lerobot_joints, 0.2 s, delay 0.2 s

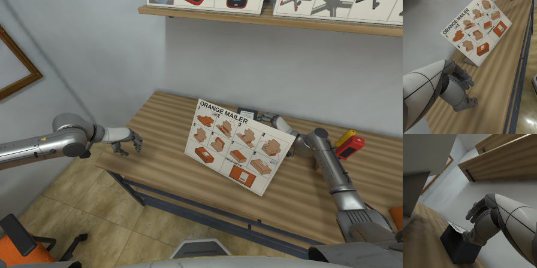R joints 11 35 3 81 124 -44 -87, 680 -341 909, 64 53 -56, 43 36 83, 31, tips 15 27 134, 25 75 135, 6 75 135, -11 76 131. L joints 38 80 -61 127 72 -35 -3, 514 271 953, 2 -3 -100, -50 86 -3, 30, tips 15 -27 134, 24 -74 135, 7 -73 135, -12 -74 131. Torso joints 811. Base. Head -3 50. Camera 131 -4 1505, 64 -3 -77, -5 -100 0
{"right_j1.pos": 11.3, "right_j2.pos": 35.2, "right_j3.pos": 2.6, "right_j4.pos": 80.7, "right_j5.pos": 123.7, "right_j6.pos": -43.8, "right_j7.pos": -86.5, "right_grip.pos": 30, "right_thumb_x.pos": 14.7, "right_thumb_y.pos": 27.2, "right_thumb_z.pos": 134.0, "right_index_x.pos": 24.5, "right_index_y.pos": 74.5, "right_index_z.pos": 135.2, "right_middle_x.pos": 6.3, "right_middle_y.pos": 74.9, "right_middle_z.pos": 135.4, "right_ring_x.pos": -11.3, "right_ring_y.pos": 75.6, "right_ring_z.pos": 131.4, "left_j1.pos": 38.3, "left_j2.pos": 79.7, "left_j3.pos": -61.1, "left_j4.pos": 127.5, "left_j5.pos": 72.4, "left_j6.pos": -34.8, "left_j7.pos": -3.1, "left_grip.pos": 29, "left_thumb_x.pos": 14.8, "left_thumb_y.pos": -27.4, "left_thumb_z.pos": 134.0, "left_index_x.pos": 24.4, "left_index_y.pos": -73.7, "left_index_z.pos": 135.2, "left_middle_x.pos": 6.7, "left_middle_y.pos": -73.4, "left_middle_z.pos": 135.0, "left_ring_x.pos": -11.5, "left_ring_y.pos": -74.2, "left_ring_z.pos": 131.2, "t1.pos": 811.0, "forward.pos": 0.0, "left.pos": 0.0, "turn_left.pos": 0.0, "pan.pos": -2.9, "tilt.pos": 49.9}

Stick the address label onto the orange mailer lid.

{"right_j1.pos": 15.8, "right_j2.pos": 26.0, "right_j3.pos": 9.7, "right_j4.pos": 66.6, "right_j5.pos": 127.4, "right_j6.pos": -55.0, "right_j7.pos": -100.7, "right_grip.pos": 30, "right_thumb_x.pos": 14.8, "right_thumb_y.pos": 27.9, "right_thumb_z.pos": 133.4, "right_index_x.pos": 24.6, "right_index_y.pos": 73.7, "right_index_z.pos": 135.5, "right_middle_x.pos": 6.3, "right_middle_y.pos": 74.8, "right_middle_z.pos": 136.0, "right_ring_x.pos": -11.3, "right_ring_y.pos": 75.3, "right_ring_z.pos": 131.4, "left_j1.pos": 38.3, "left_j2.pos": 79.7, "left_j3.pos": -61.1, "left_j4.pos": 127.5, "left_j5.pos": 72.4, "left_j6.pos": -34.8, "left_j7.pos": -3.1, "left_grip.pos": 29, "left_thumb_x.pos": 14.8, "left_thumb_y.pos": -27.2, "left_thumb_z.pos": 133.5, "left_index_x.pos": 24.4, "left_index_y.pos": -73.6, "left_index_z.pos": 135.0, "left_middle_x.pos": 6.7, "left_middle_y.pos": -73.6, "left_middle_z.pos": 135.4, "left_ring_x.pos": -11.5, "left_ring_y.pos": -74.2, "left_ring_z.pos": 131.3, "t1.pos": 811.1, "forward.pos": 0.2, "left.pos": 0.0, "turn_left.pos": 0.0, "pan.pos": -3.1, "tilt.pos": 49.9}
